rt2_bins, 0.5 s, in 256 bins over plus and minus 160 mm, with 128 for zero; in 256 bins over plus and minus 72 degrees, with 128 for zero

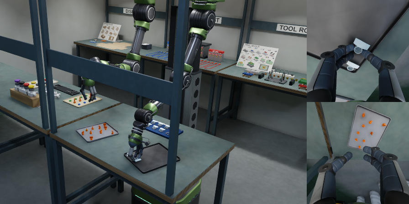R 563 -260 1048, 0 0 -100, -10 100 0, 26, tips 0 -22 145, 12 21 147, -12 21 147. L 634 187 842, -5 -2 -100, 100 9 -5, 17, tips 0 18 146, 12 -17 147, -12 -17 146. Base. Camera 1707 1077 1727, -75 -55 -37, -60 80 4

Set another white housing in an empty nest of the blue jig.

0 128 128 128 128 128 128 202 128 128 128 128 128 128 128 128 128 128 128 130 128 128 128 255 128 126 127 128 129 127 128 128 127 128 128 128
